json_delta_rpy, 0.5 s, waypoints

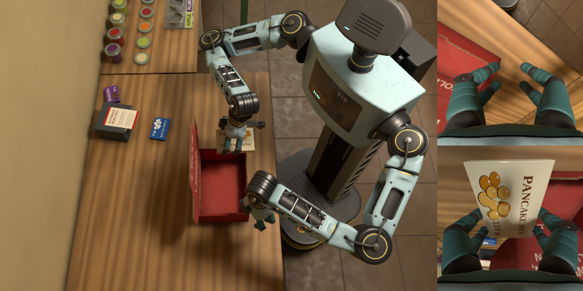R 383 -138 985, 17 -11 -98, 50 86 -1, 79, tips 19 -48 131, 19 48 131, -19 48 132, -19 -47 131. L 452 125 982, 1 2 -100, -2 100 2, 32, tips 18 24 131, 19 -24 131, -19 -24 131, -19 25 131. Base. Camera 728 404 2184, -23 -40 -89, -85 53 -3

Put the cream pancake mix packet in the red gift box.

{"right": {"position": {"x": 96.0, "y": 84.5, "z": -7.1}, "rotation": {"roll": 0.8, "pitch": -0.5, "yaw": 0.3}, "grip": 0.58, "thumb": {"thumb_x": 0.0, "thumb_y": 7.1, "thumb_z": 0.1}, "index": {"index_x": 0.0, "index_y": -13.3, "index_z": 0.1}, "middle": {"middle_x": 0.0, "middle_y": -11.3, "middle_z": 0.1}, "ring": {"ring_x": 0.0, "ring_y": 12.4, "ring_z": 0.0}}, "left": {"position": {"x": 0.8, "y": 0.3, "z": -0.3}, "rotation": {"roll": -0.1, "pitch": 0.0, "yaw": 0.0}, "thumb": {"thumb_x": 0.1, "thumb_y": -0.7, "thumb_z": -0.4}, "index": {"index_x": 0.0, "index_y": -0.4, "index_z": 0.1}, "middle": {"middle_x": 0.0, "middle_y": 0.0, "middle_z": 0.1}, "ring": {"ring_x": 0.0, "ring_y": -0.3, "ring_z": 0.1}}, "base": {"forward": 0.1, "left": 0.0, "turn_left": 0.0}}
